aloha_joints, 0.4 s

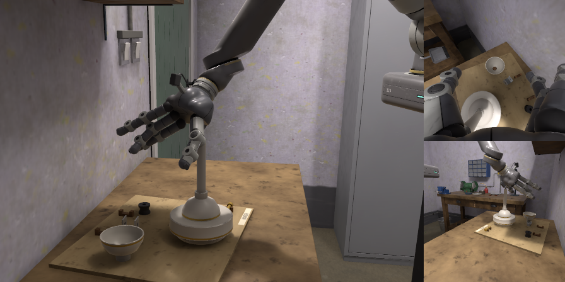R joints -10 50 -27 104 -53 -57 152, 756 16 227, 62 43 -66, 57 -82 0, 142, tips 0 -84 176, 30 125 157, 0 81 178, -30 122 159. Torso joints 925. Camera 856 937 482, -22 -94 -24, -97 23 1
[-0.176, 0.869, -0.466, 1.823, -0.933, -1.000, 2.653, 0.93, 0.000, -0.084, 0.176, 0.030, 0.125, 0.157, 0.000, 0.081, 0.178, -0.030, 0.122, 0.159, 0.925]

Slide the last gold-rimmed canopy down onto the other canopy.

[-0.052, 1.127, -0.395, 1.438, -1.072, -1.140, 2.742, 0.93, 0.000, -0.084, 0.176, 0.030, 0.125, 0.157, 0.000, 0.082, 0.178, -0.030, 0.126, 0.156, 0.925]
